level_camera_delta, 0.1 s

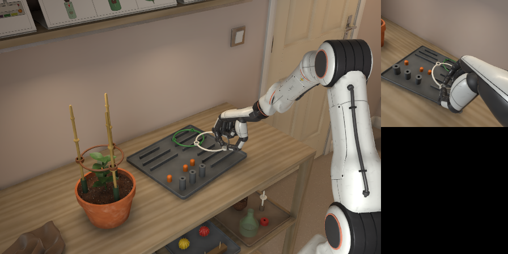R 135 798 1156, -22 97 -13, -71 -7 70, 3, tips 24 47 155, 26 80 157, 9 62 97, -14 57 87, -30 57 78. Camera 887, 1 52 85, 100 -1 0

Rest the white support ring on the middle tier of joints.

R472460472499500500497t501510496i502490495m500500496r500501496l500501498
